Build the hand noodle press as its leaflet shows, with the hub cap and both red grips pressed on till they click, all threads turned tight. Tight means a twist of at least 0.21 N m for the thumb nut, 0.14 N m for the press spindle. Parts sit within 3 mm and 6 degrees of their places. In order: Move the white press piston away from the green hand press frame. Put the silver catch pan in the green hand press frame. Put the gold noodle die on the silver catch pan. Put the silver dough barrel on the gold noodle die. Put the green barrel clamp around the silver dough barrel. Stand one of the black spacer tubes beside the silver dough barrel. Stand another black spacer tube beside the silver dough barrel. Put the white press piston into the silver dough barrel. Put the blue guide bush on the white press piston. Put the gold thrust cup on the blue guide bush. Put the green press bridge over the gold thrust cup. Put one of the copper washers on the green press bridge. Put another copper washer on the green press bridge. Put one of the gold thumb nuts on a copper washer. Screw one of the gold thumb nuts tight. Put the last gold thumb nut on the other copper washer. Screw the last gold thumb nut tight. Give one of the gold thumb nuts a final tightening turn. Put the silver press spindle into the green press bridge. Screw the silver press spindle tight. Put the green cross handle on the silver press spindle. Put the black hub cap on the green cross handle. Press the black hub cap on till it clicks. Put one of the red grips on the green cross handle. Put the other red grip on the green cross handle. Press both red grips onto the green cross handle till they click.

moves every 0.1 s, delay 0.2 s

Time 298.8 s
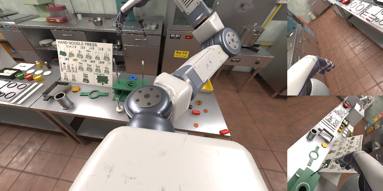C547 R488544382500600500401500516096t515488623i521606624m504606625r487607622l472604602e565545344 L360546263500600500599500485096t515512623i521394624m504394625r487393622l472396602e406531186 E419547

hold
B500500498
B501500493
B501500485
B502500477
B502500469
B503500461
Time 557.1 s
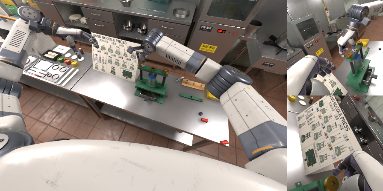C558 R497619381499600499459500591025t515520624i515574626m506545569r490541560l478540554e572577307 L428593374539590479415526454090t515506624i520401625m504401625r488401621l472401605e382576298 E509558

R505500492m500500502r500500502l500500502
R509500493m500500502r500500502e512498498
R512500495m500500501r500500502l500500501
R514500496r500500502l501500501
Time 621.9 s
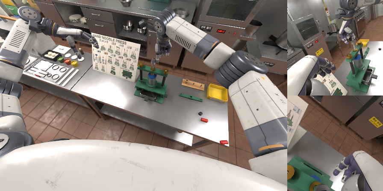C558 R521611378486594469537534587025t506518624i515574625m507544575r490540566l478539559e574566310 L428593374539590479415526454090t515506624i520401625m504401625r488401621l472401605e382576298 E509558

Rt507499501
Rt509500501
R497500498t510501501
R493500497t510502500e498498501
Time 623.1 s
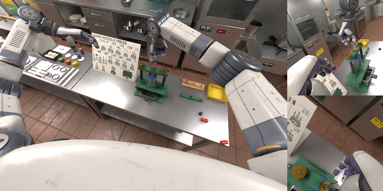C558 R515612378486594469536534587027t523517625i515574625m507544575r490540566l478539559e571565311 L428593374539590479415526454090t515506624i520401625m504401625r488401621l472401605e383576298 E509558

R506500509t497505499
R508501507t496502500
R510501505t494500500
R512501502t493498501
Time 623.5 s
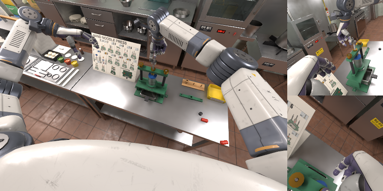C558 R516611382486594469537534587019t524525624i515574625m507544575r490540566l478539559e567564311 L428593374539590479415526454090t515506624i520401625m504401625r488401621l472401605e383576298 E509558

R513501499t491498500
R513501495t490496501
R510502490t488493501
R507502487t487490501
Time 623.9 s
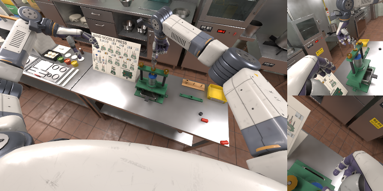C558 R520611383486594469537534586015t522528623i515574625m507544575r490540566l478539559e569564310 L428594374539589479415526454090t515506624i520401625m504401625r488401621l472401605e383576297 E509558

R501502486t489488501
R497501486t492485501
R493500488t498488501
R491500491t501492500
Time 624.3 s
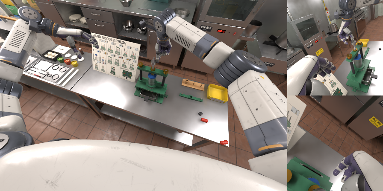C558 R522612380486594469537534586021t508523624i515574625m507544575r490540566l478539559e573565310 L428593374539590479415526454090t515506624i520401625m504401625r488401621l472401605e382576297 E509558

R490501495t504496500
R489501499t506499500
R490501502t507502501
R490500504t508504501
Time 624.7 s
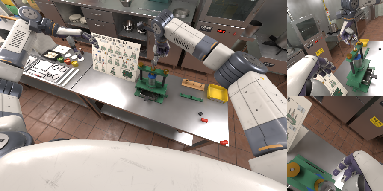C558 R519612377486594469537534587031t507513624i515574625m507544575r490540566l478539559e574566310 L428593374539590479415526454090t515506624i520401625m504401625r488401621l472401605e382576298 E509558

R492500507t509507501
R494500511t508509500
R498501513t506511500
R503501513t503513499
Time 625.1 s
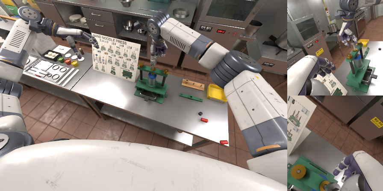C558 R515612379486594469536534587033t516511625i515574625m507544575r490540566l478539559e569566311 L428593374539590479415526454090t515506624i520401625m504401625r488401621l472401605e382577298 E509558

R507501511t500512499
R510500509t497510499
R513500506t495508499
R514500503t494505499
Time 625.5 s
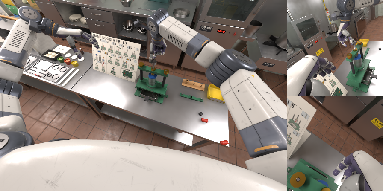C558 R516612382486594469537534587023t522521624i515574625m507544575r490540566l478539559e566565311 L428594374539590479415526454090t515506624i520401625m504401625r488401621l472401605e383576297 E509558

R515501499t492502499
R514501495t490499500
R511501491t488495500
R507501489t489491501
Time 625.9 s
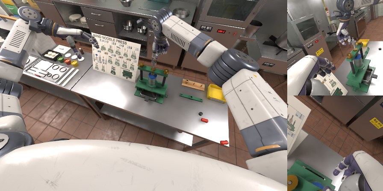C558 R520612383486594469537534586013t521530623i515574625m507544575r490540566l478539559e569565310 L428594374539589479415526454090t515506624i520401625m504401625r488401621l472401605e383576297 E509558

R502501487t491488501e513500498
R498500487t495487502
R494500489t499487502
R492500492t502490501
